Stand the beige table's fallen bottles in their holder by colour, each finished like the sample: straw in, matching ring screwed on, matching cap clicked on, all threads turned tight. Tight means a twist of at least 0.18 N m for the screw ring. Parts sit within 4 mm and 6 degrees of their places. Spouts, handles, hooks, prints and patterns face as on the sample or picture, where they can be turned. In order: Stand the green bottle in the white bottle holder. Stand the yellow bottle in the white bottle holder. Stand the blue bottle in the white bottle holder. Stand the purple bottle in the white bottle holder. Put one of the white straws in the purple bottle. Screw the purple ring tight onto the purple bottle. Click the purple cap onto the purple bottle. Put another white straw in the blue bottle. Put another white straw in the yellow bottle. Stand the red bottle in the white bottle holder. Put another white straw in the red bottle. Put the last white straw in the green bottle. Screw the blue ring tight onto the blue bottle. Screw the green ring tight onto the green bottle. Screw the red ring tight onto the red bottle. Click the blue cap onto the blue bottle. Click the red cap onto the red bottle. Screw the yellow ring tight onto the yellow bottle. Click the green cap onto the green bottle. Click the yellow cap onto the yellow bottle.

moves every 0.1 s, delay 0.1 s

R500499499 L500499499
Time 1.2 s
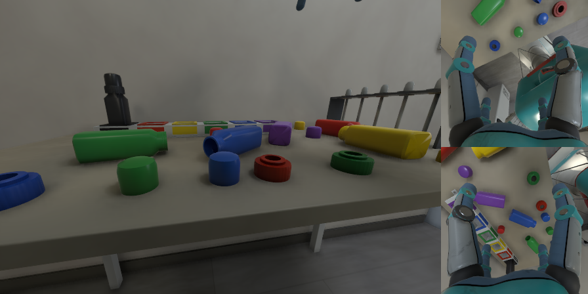C515 R552444327500600499413500450126t500427623i572500623m500572623r428500623e611424301 L470436286500600500587500549126t500573623i573500623m500427623r427500623e427402231 E471515

R501497499 L501497499
R501494499e500497501 L501494499e498499503
R501489499e501493501 L501489498e496496505
R500485498e501487500 L500485498e496492505
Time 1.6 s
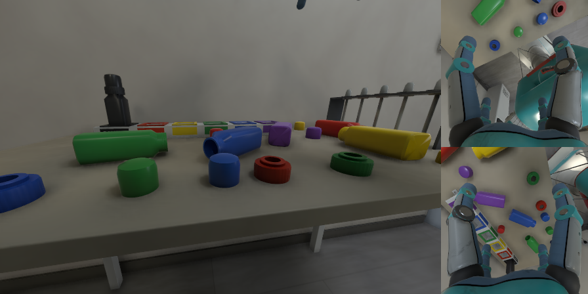C516 R552443327500600499413500450126t500427623i572500623m500572623r428500623e610425302 L471436286500600500587500549126t500573623i573500623m500427623r427500623e427403231 E471515

R500481498e501482499 L501481499e497488504
R501477499501500500500e500479498 L501477499e499485503
R501474499e499478498 L500474499e501484503
R500473499e498477498 L500474499e502484503
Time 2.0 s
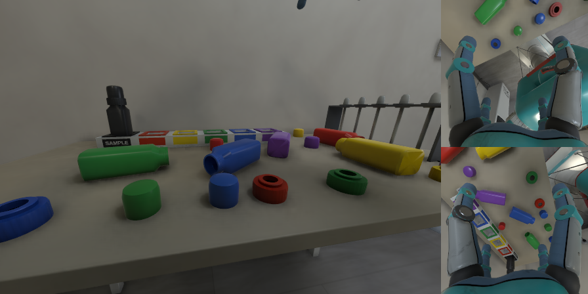C515 R552443327500600500413500450126t500427623i572500623m500572623r428500623e610426301 L471435285500600500587500549126t500573623i573500623m500427623r427500623e426407233 E471515

R500475500e499477498 L501476500501500501500e501483502
R501476499e500478498 L501476499e501482501
R501477499e500479498 L500477499500500500500e501482501
R500479499e500481500 L500479499e500483501
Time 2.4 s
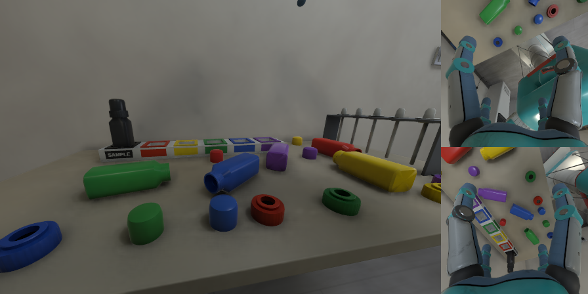C515 R552442327500600500413500450126t500427623i572500623m500572623r428500623e610425301 L471434285499600501587500549126t500573623i573500623m500427623r427500623e426409234 E471515

R500479500e500480500 L500479500e500482501
R500478500e500479499 L500478500e501481500
R500478499e500480499 L501479499e501482500
R500480499e500482500 L501480499e500483501
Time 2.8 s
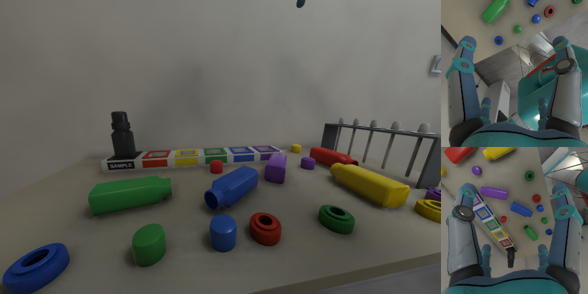C515 R552443327500600500413500450126t500427623i572500623m500572623r428500623e609425301 L470435286500600501587500549126t500573623i573500623m500427623r427500623e427410234 E471515

R501479500e500480500 L500479500e501483501
R501479500e500480499 L500479500e501482501
R500478499e500479499 L500478499e501482501
R500479499e500480500 L500479499e500482501
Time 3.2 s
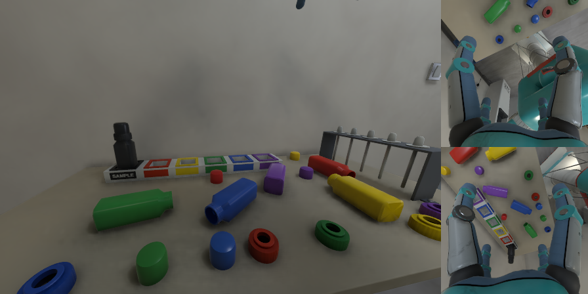C515 R552443327500600500413500450126t500427623i572500623m500572623r428500623e609426300 L470435286499600501587500549126t500573623i573500623m500427623r427500623e427412235 E471515

R500478499e500480500 L500479500e500482501
R500478500e500479500 L500478500e501482501
R500478499e500479499 L500478499e501482501
R500479499e500480500 L501479499e501482501
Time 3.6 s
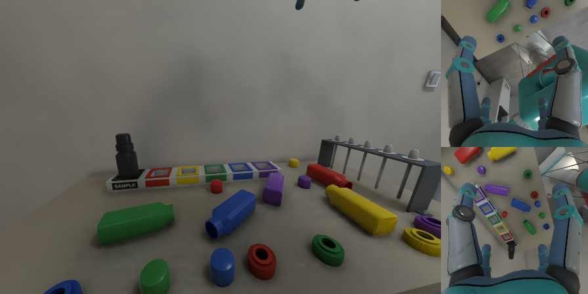C515 R551444327500600500413500450126t500427623i572500623m500572623r428500623e609426300 L470436286500600501587500549126t500573623i573500623m500427623r427500623e427413235 E471515

R500480500e500481501 L501480499e500482501
R501479500e500481500 L500479500e500482501
R501479499e500480500 L500479500e500483502
R500478499e500479500 L500478499e500483502
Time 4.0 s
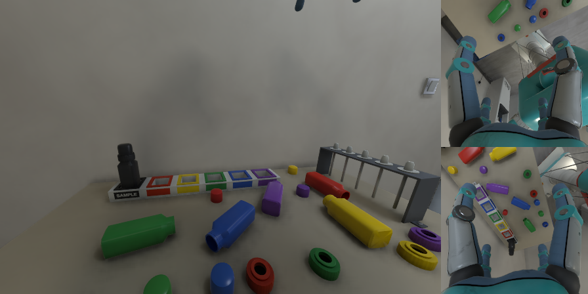C516 R551444328500600500413500450126t500427623i572500623m500572623r428500623e609427300 L470436286500600501587500549126t500573623i573500623m500427623r427500623e428414236 E471515

R500479499e500480500 L500478499e500483502
R500480499e500481500 L500480500e499483502
R501483500499500500500e501483501 L500483500e497484502
R500487500e502485501 L501487499e496487503
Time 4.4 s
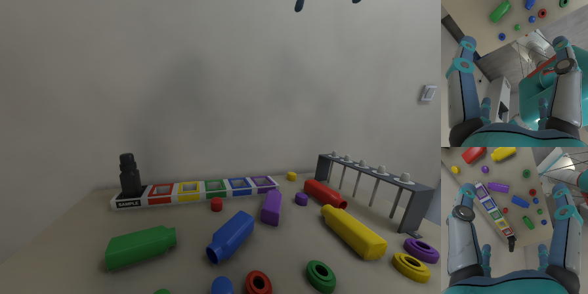C515 R551445328500600500413500450126t500427623i572500623m500572623r428500623e609427300 L470437287500600501587500549126t500573623i573500623m500427623r427500623e427416237 E471515

R500491499e502491500 L501492499e497493503
L500496499e499499502
hold
hold
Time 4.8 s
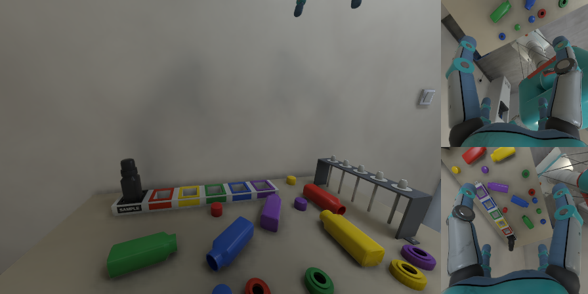C515 R551446328500600499413499450126t500427623i572500623m500572623r428500623e609427301 L470438287500600501587500549126t500573623i573500623m500427623r427500623e426416238 E471515

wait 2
E499502
E495519
E487546
E480572
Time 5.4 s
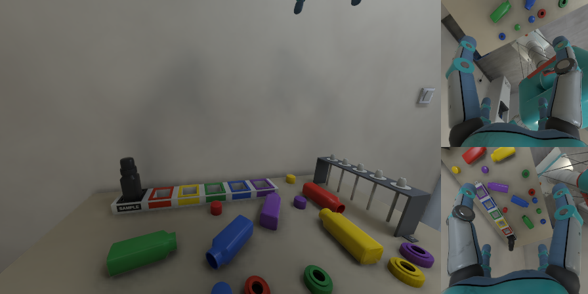C517 R551445328500600499414499450126t500427623i572500623m500572623r428500623e609426301 L470438286500600501587500550126t500573623i573500623m500427623r427500623e426416237 E470516

E476583
E480571
hold
hold
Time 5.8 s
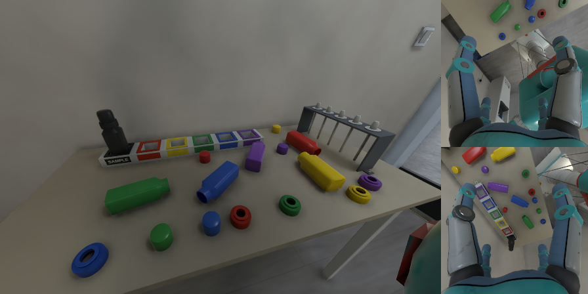C536 R540437335500600499419499442126t500427623i572500623m500572623r428500623e601418314 L464430286499600501582500558126t500573623i573500623m500427623r427500623e425408233 E465536

hold
hold
hold
hold
hold
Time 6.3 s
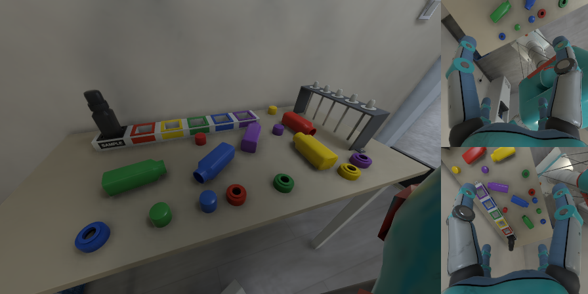C538 R539437336500600499419499441126t500427623i572500623m500572623r428500623e600417316 L463429286499600501581500559126t500573623i573500623m500427623r427500623e425407233 E464538

R495507499500499501500t500507500i494500500m500494500r506500500 L494507495t500493500i493500500m500507500r507500500e489499494
R487517499500497502500t500512500i488500500m500488500r512500500 L487516490t500488500i488500500m500512500r512500500e479498486
R478528497499495503500t500511500 L478527483t500488500i488500500m500512500r512500500e468498477
R470538496498493504500t500509499i490500499m500490499r510500499 L470537478499500499500t500491500i490500500m500510500r510500500e459505473
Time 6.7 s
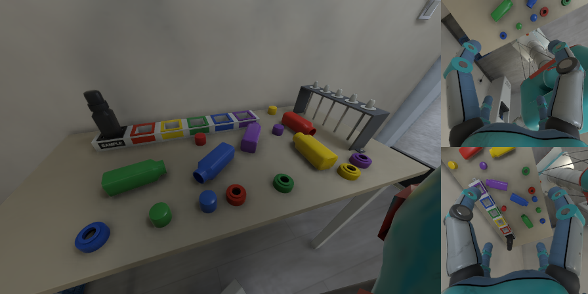C538 R534444336498600498422497438111t500438624i562500624m500562624r438500624e599419317 L458436282499600501581500558111t500562623i562500624m500438624r438500624e417407227 E464538

R465546496498492505500t500506500i491500500m500491500r509500500 L465545474t500498501i494500501m500506501r506500501e454514472
R462551497498492505500t500505500i496500500m500496500r504500500 L463548472t500483502i470500500m500530500r530500500
R461552496499491505500t500501500 L462549471t500501499i499500499m500501499r501500499
R462551495499491506500t500507501i481500499m500481499r519500499 L462549470t500501499i503500499m500497499r497500499
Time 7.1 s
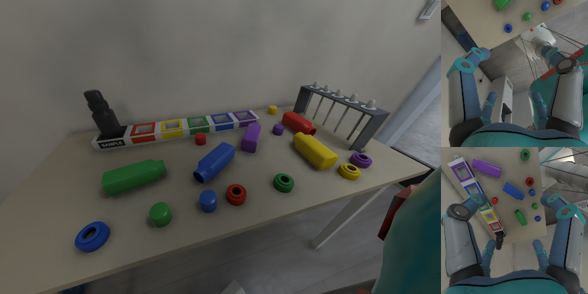C538 R520463334492600494429490430098t500444623i556500623m500556623r444500623e596421321 L444454272500600500581500559086t500553625i547500625m500453625r453500625e402412217 E464538

R462551495499491506500t500499500i498500500m500498500r502500500 L463549470t500506498
R461552496499491506500t500504500i493500500m500493500r507500500e473509517 L463549470499500500500i507500499m500493499r493500499
R461552496499491507500t500500499i507500500m500507500r493500500e470512517 L462549471
R461552496499491507500e468516517 L463548471
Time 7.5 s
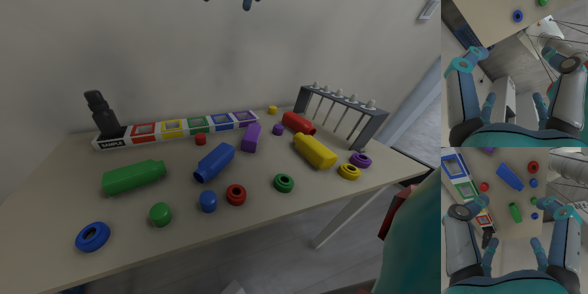C538 R503487332484598491441483421089t500446624i548500624m500548624r452500624e585425328 L427476260500600500581500559099t500557623i556500623m500444623r444500623e386423202 E464538

R462553496500492506500t500499500 L466544473
R462552496500492507500 L471538477
R462552496500491507500 L479528483
R462552496500491507500 L486517489
